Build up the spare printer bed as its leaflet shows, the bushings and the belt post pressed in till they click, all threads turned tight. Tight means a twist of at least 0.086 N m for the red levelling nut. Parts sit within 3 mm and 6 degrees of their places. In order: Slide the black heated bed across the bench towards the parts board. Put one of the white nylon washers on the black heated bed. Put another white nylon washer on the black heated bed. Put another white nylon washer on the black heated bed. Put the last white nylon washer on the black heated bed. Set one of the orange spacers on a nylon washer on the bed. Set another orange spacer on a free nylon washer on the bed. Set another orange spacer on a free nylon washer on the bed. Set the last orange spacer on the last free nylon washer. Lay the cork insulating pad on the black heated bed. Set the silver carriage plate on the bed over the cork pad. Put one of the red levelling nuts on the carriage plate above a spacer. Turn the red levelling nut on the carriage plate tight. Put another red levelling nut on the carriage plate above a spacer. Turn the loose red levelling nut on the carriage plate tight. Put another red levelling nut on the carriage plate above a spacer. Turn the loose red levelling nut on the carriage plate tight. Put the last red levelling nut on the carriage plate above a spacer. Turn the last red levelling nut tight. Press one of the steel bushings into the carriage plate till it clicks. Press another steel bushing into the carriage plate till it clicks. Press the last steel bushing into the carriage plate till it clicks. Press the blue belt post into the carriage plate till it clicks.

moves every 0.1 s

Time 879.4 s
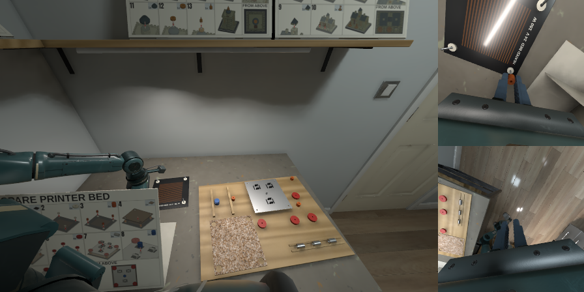C535 R632578249500600500566500425012e625543176 L426635340500600500532500405014e383543291

L500507501
L500505500
hold
hold
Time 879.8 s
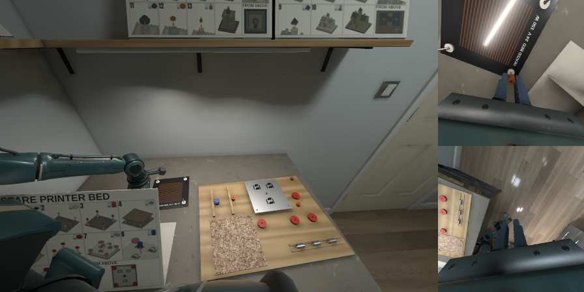C535 R632578249500600500566500425012e625543176 L426637341500600500532500405014e383544292

hold
L500506500
L500513500
L500515500
L500513499e503500505
